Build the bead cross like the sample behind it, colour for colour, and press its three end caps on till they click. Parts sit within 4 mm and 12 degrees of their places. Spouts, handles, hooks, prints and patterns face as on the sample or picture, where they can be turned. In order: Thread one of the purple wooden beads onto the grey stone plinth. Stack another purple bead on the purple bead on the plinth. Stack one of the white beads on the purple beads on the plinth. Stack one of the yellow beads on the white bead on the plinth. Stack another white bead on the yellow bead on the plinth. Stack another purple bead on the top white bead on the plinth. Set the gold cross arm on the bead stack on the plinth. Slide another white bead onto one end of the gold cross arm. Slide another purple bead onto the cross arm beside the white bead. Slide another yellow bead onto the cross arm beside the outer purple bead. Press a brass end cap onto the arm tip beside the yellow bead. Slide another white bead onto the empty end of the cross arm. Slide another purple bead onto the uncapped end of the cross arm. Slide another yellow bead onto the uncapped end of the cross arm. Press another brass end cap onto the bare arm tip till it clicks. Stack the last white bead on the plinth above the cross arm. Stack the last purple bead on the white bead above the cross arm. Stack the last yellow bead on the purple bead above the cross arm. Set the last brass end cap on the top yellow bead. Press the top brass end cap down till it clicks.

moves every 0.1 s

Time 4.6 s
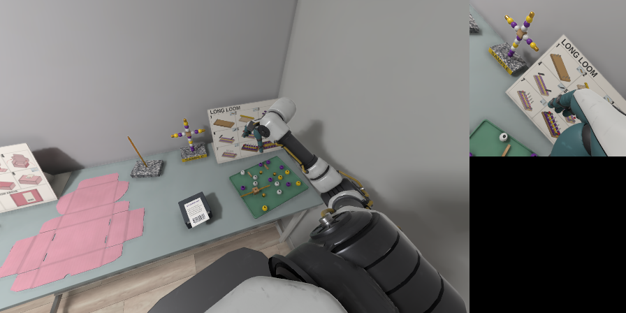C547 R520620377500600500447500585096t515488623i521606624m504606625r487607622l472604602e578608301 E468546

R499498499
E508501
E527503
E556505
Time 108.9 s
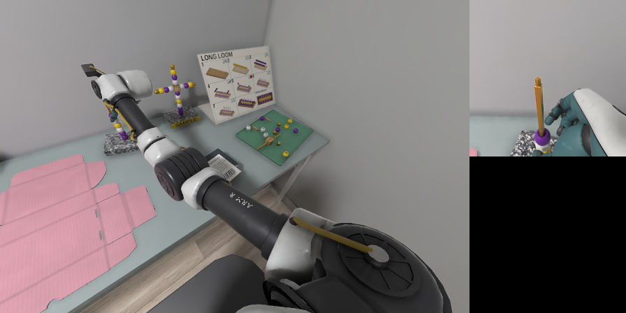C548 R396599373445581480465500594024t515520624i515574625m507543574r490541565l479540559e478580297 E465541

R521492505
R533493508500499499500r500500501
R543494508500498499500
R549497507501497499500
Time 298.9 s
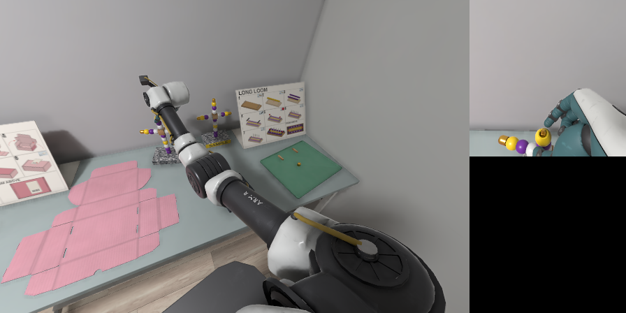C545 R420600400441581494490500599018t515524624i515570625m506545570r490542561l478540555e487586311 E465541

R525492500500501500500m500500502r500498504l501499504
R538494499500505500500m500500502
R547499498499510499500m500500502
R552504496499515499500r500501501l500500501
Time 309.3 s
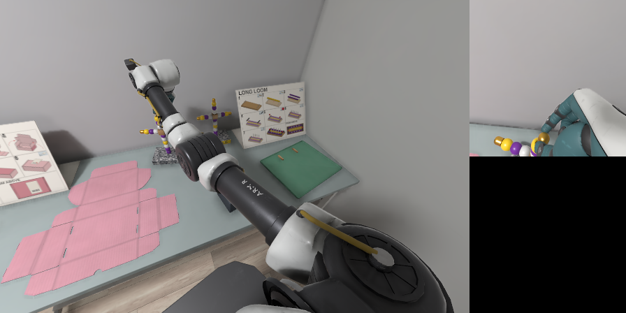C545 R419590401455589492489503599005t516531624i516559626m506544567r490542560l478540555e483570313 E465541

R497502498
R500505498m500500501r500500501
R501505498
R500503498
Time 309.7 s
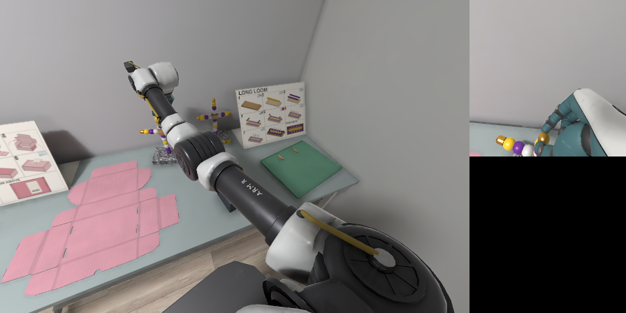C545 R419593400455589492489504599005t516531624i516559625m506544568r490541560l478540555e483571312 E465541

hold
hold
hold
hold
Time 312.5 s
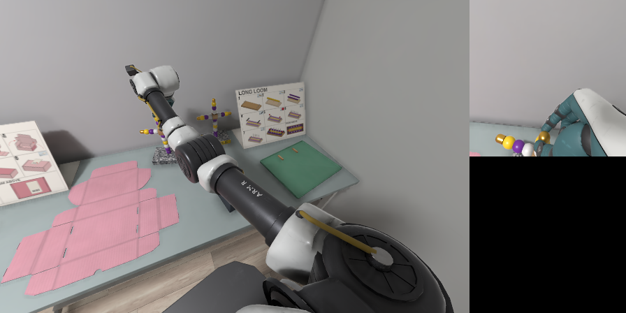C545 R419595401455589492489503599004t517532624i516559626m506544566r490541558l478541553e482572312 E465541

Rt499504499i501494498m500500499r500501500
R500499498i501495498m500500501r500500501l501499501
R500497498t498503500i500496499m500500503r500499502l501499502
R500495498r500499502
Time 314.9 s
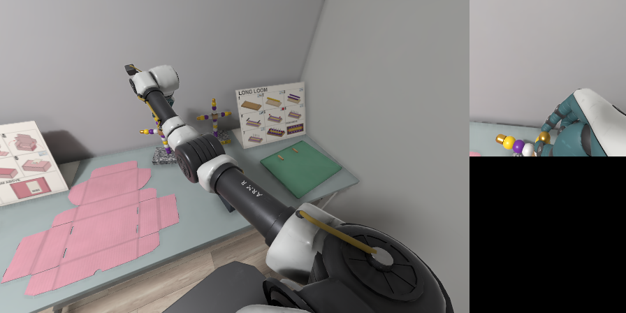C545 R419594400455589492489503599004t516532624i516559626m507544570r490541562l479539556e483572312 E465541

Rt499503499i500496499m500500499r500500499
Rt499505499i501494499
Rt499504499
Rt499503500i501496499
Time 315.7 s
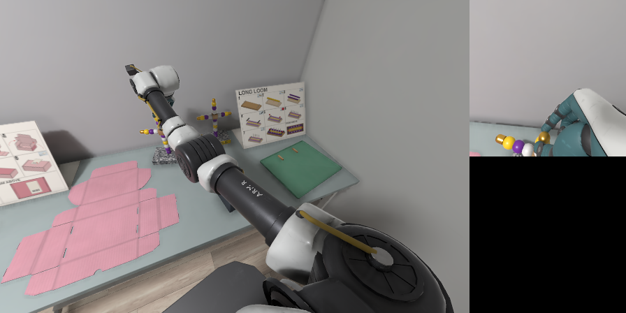C545 R419594401455589492489503599005t516531625i516559626m507544570r490541562l478540556e483572312 E465541

Rt500501500i500499500m500500499r500500499l500500499
Rt500498500i500502500
Rt500496500i500504500
Rt500492499i500510499m500500501r500500501l500500501
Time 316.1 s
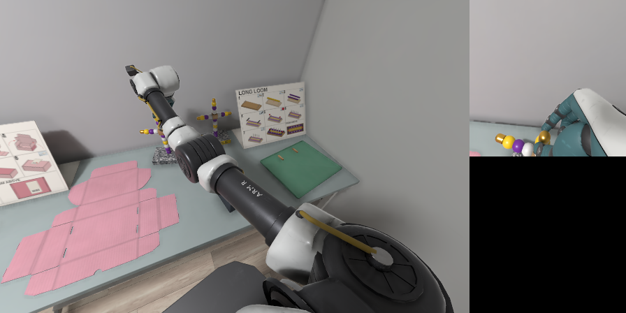C545 R419595400455589492489504599008t516529625i516561626m507544569r490541561l478540555e483573312 E465541

Rt499495499i499508499m500500502r500500502
Rt499498499i499505499m500499503l501499503
Ri499501500m499500502r500500502
R501494498t500501500m499500502r500500502l501499502
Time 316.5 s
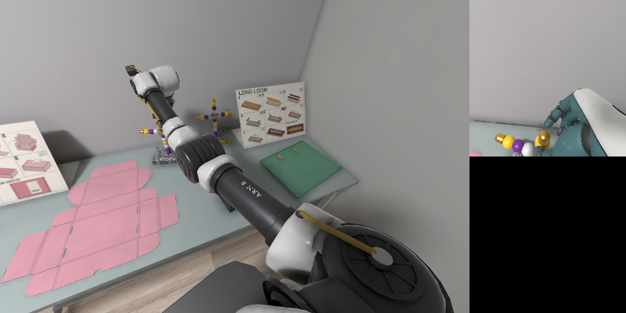C545 R419595400455589492489503599016t515525624i515569625m507543572r490541563l479539558e483573312 E465541

R505485498m500500502r500500502
R508478499502499499500i500499500m500500502l500500501
R506479498505496497500
R503485497508492496500r500500501
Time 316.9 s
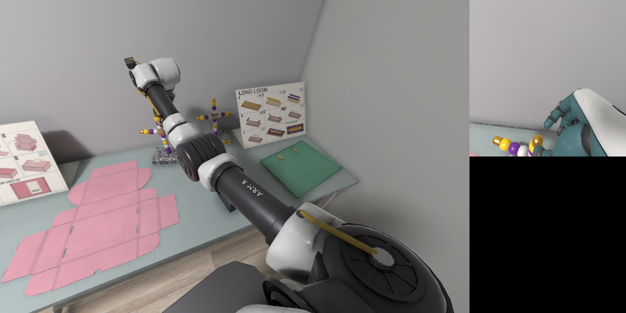C545 R421588401457590494486500599015t515525624i515568625m506543574r490541565l479539559e483572313 E465541

R499491496511490495500
R497494496513489494500
R496495496513488494500
R497495496513488494500
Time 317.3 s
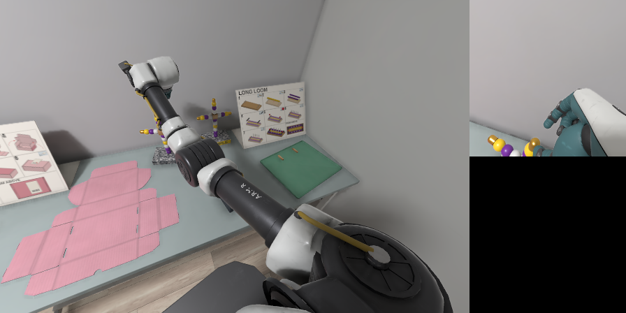C545 R421586400464593502472487595015t515525624i515568625m506543574r490541566l479539559e482576311 E465541

R497495496513489494500
R497496496512489495500
R497496497512489495500
R498497497510491495500
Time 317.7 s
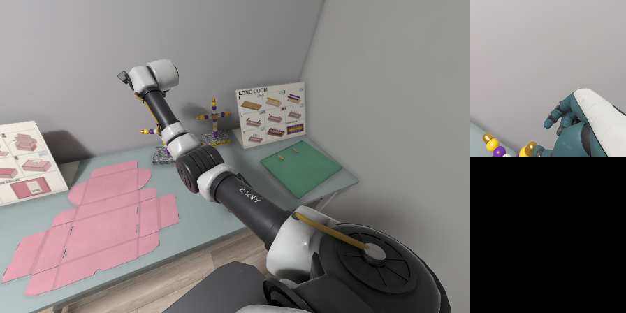C545 R420585400470594514455473585015t515525624i515568625m506543574r490541566l479539559e482580310 E465541

R498497497508493497500
R499496497505496498500
hold
R499498498
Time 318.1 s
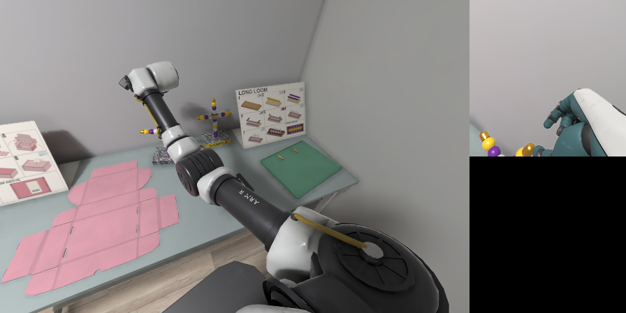C545 R419584400474594522446467578015t515525624i515568625m506543574r490541566l479539559e482581309 E465541

hold
hold
Rt503502500i500503500m500500501
Rt525513498i500520500m499502515r500499504l500500501
Rt546532487i503549492m498524543r499504528l500499511
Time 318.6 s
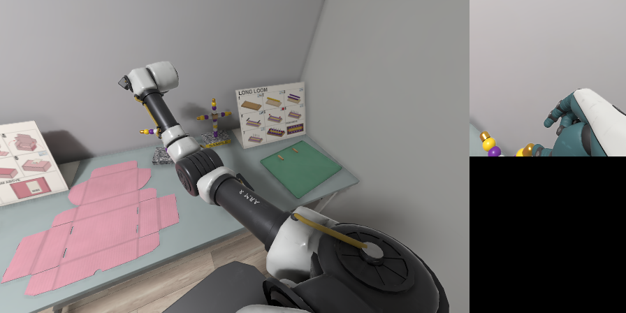C545 R419584400473594521446467578015t522528624i515573626m506543577r490540567l479539560e482581309 E465541

Rt548550470i505560480m496575546r494542553l493519539
Rt525559458i509550476m498605513r489594534l483561539
Rt498551460i509529479m500586485r491598503l478581514
Rr499565479l486565488
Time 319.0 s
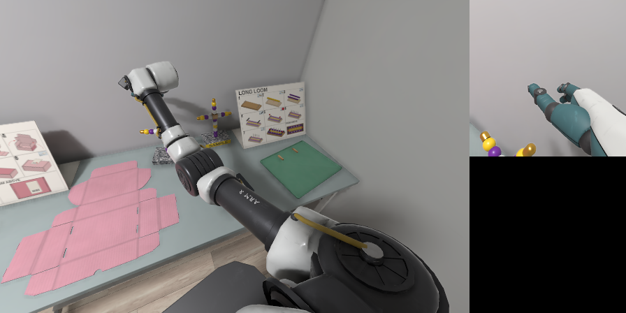C545 R419584400473594521446467578034t569590584i523637603m503641613r480621615l463591604e482581309 E465541

Rt490511492i502500501m501506495r503514491l497522490
Rt495496505i495479518m500484511r502494505l501504497
Rt494481512i491446529m500430519r503456519l502485510
Rt486467512i492422522m501401486r505416499l510444508
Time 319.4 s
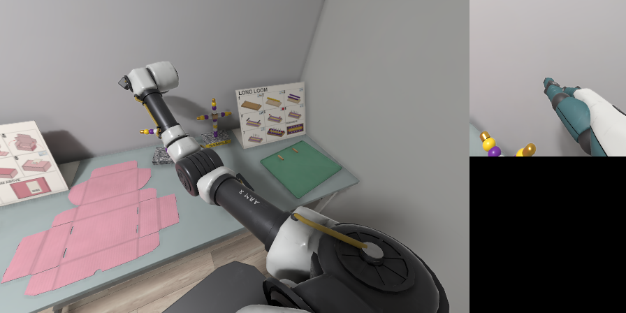C545 R419584400473594521446467578012t556596582i521620618m504627620r483627612l460614593e482581309 E465541

Rt474457504i496433508m502417459r507413463l516425482
Rt470460494m502460456r505445447l514441460
Rt479473494i501487498m501491478l510476461
Rt489487497i500495499
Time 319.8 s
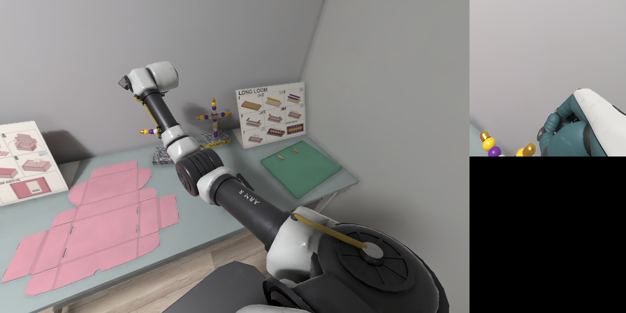C545 R419584400473594521446467578000t526550582i517554626m506544579r490540570l477539566e482581309 E465541

Rt496494498i500495499m500500495r500500496l501500494
R500501498t497497499i500494498
R500507498
R500512498
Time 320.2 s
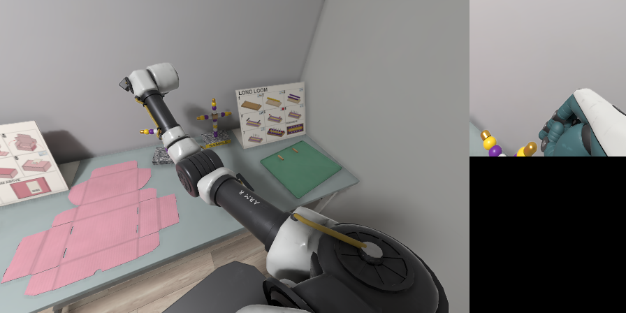C545 R419586400473594521446467578000t521544581i517548624m506544575r490540566l478539560e482582309 E465541

R500513498
R500511498
R500509498
R500506498i500498500
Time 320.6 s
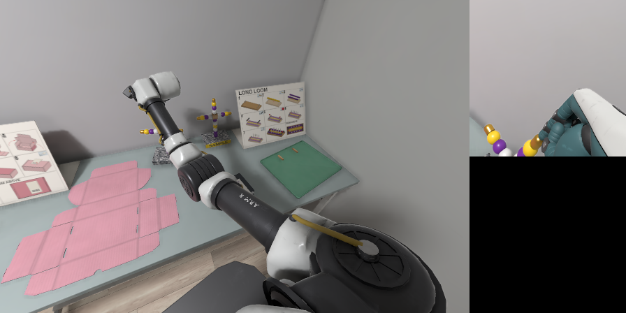C545 R419591400473594522447467578000t521544581i517548624m506544575r490540566l478539560e483585308 E465541

R500510498
R500511499
R500511499i500501500
hold
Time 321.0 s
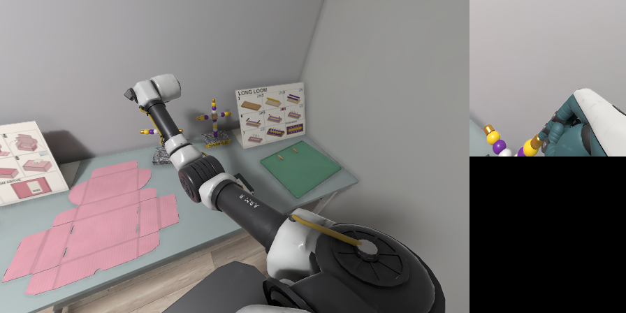C545 R419591400472593523447465577000t521544581i517547624m506544575r490540566l478539560e483586308 E465541

Ri500502501
hold
hold
hold
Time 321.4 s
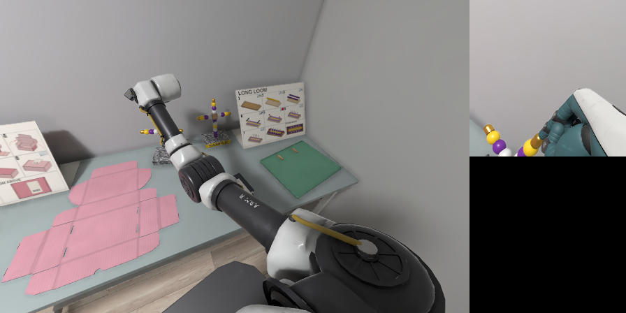C545 R419591400472593523447465577000t521544581i517549625m506544575r490540566l478539560e483586308 E465541

R499514499i500499500
R499517499
R500520498
R499523498
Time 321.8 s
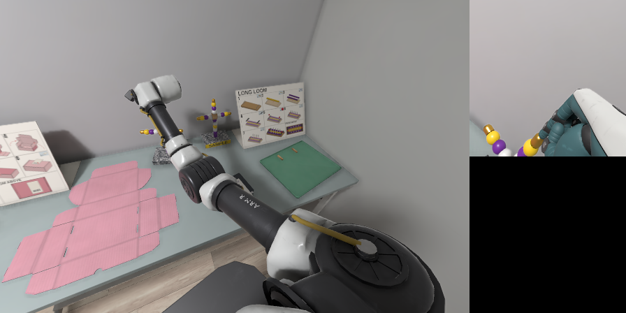C545 R419592401472593524447464577000t521544581i517550625m506544575r490540566l478539560e483587309 E465541

R498526499i500497499
R498529500
Ri500496499
Ri501495498
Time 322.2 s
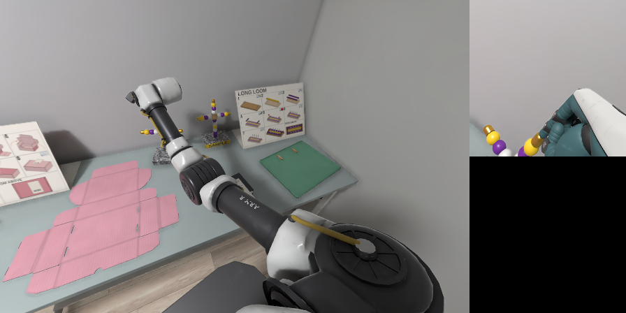C544 R419592401471592525448462576000t521544581i517551625m506544575r490540566l478539560e482588309 E465541

hold
Ri500497499
hold
hold
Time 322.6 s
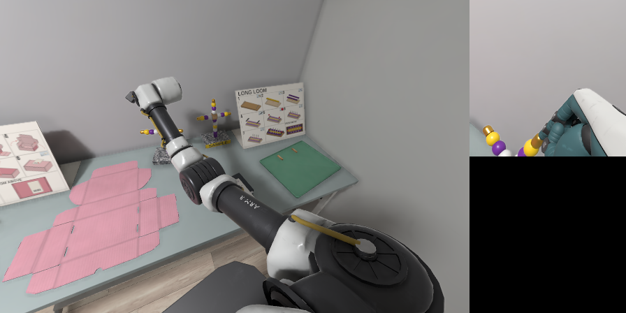C544 R419592401471592525448462577000t521544581i517548625m506544575r490540566l478539560e483588309 E465541

hold
R499532500
R499535500
R499536500
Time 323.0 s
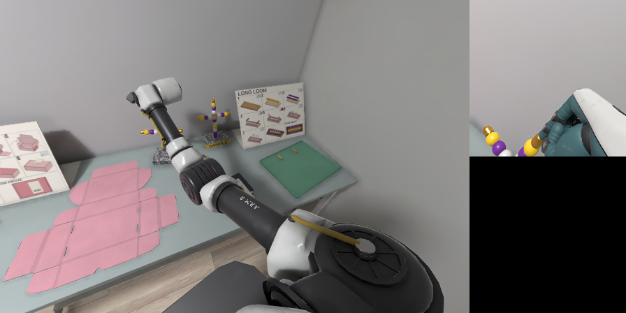C544 R418592401470592526448462576000t521544581i517549625m506544575r490540566l478539560e482588309 E465541

hold
hold
Ri500497499
hold
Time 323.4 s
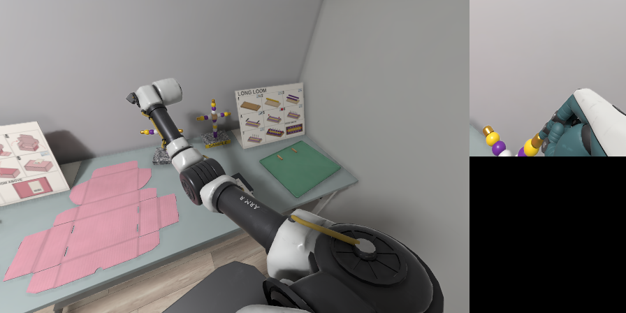C544 R418592402470592526448461576000t521544581i517549625m506544575r490540566l478539560e482588309 E465541

R498535500
R499528500i500497499
R499519500
R498508500
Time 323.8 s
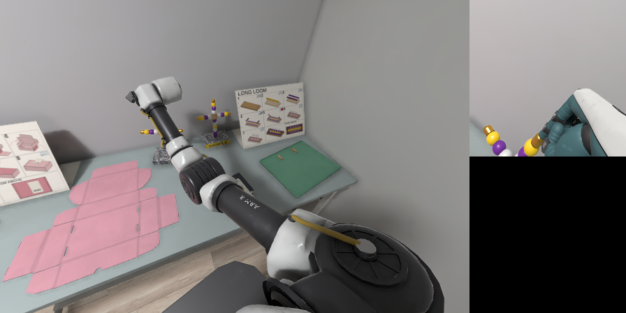C544 R419592401471593524447463577000t521544581i517549625m506544575r490540566l478539560e482587309 E465541

R499496500i500497499
R499484499i500498499
R500473498i500498499
R501469496i500501500
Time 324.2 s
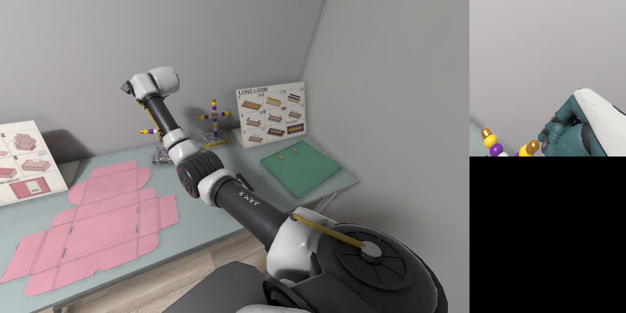C545 R419586400473594521446467578000t521543581i518544623m506544575r490540566l478539560e482582308 E465541

R501477496
R500487497
hold
hold
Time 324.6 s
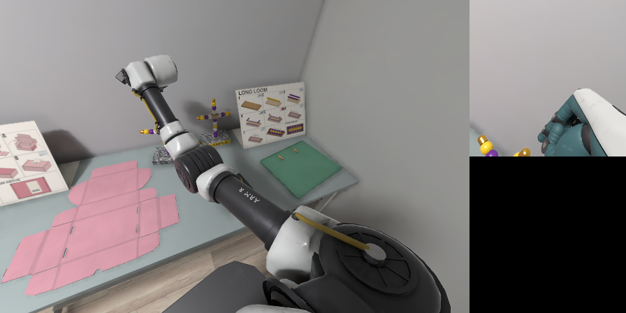C545 R419580399473594521446467578000t521543581i518544623m506544575r490540566l478539560e482579309 E465541

hold
hold
hold
hold
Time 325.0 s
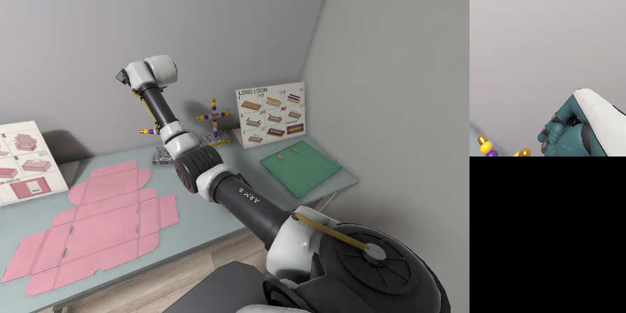C545 R419580399473594521446467578000t521543581i518544623m506544575r490540566l478539560e482579309 E465541

hold
hold
hold
hold
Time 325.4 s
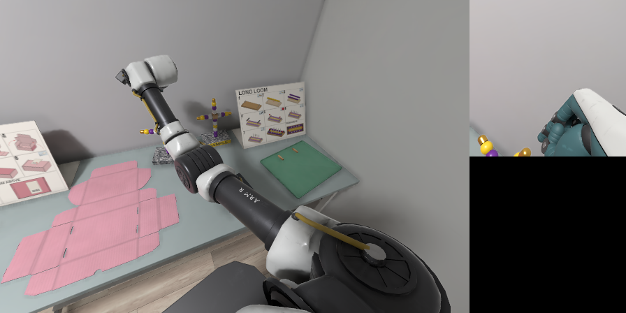C545 R419580399473594521446467578000t521543581i518544623m506544575r490540566l478539560e482579309 E465541

hold
Ri499505502
Rt500501507i498513504
Rt498493528i497529505
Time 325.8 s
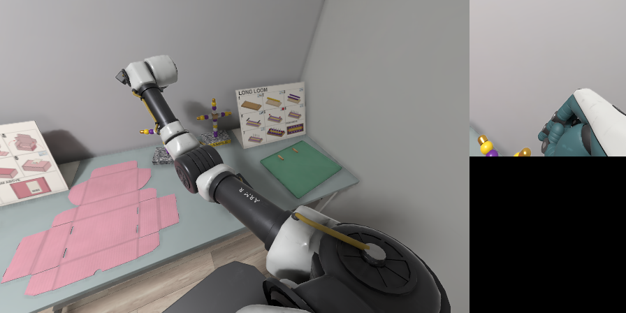C545 R419580399473594521446467578000t521544582i517549625m506544575r490540566l478539560e482579309 E465541

Rt496469542i498547502
Rt495451535i499545498l501500500
Rt496452516i500536495
Rt498472502
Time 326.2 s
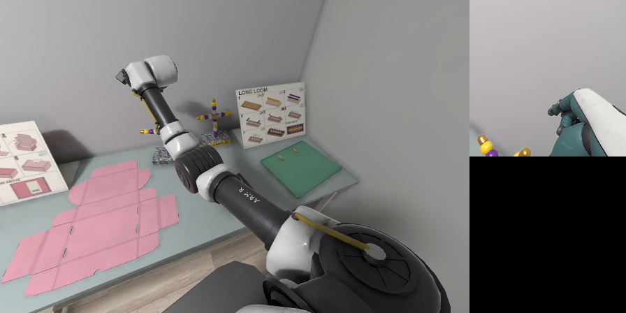C545 R419580399473594521446467578045t516508625i515594627m506544575r490540566l478539560e482579309 E465541

Rt499487498
hold
Rt500507501i500494502
R500500499498502501500t500515501i500488502
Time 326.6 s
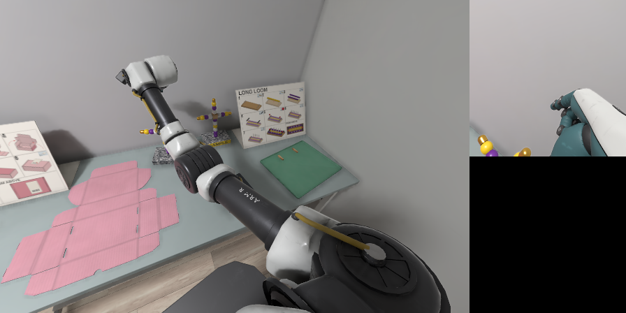C545 R419580399473594521446467578069t515490624i515604624m506544575r490540566l478539560e482579309 E465541

R500501499495504503500t500515501i500488501
R500502500492507504500t500511500i500489500
R500504500490510505500t500511499i500491499
R500505500489511506500t500512500i500489500
